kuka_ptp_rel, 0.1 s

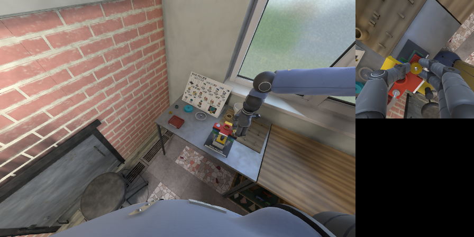R joints 104 58 -122 124 -70 -5 -27, 592 -359 1012, 0 -1 -100, -100 1 0, 16, tips 0 -19 175, 15 19 177, -15 20 177. Torso joints 862. Base. Head 2 50. Camera 134 -7 1673, 64 3 -77, 4 -100 -1

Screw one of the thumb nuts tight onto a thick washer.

PTP_REL {A1 -0.66, A2 0.37, A3 0.78, A4 -0.34, A5 -0.17, A6 0.43, A7 10.18}
GRIP(1.0)
SET_torso({t1 1.0})
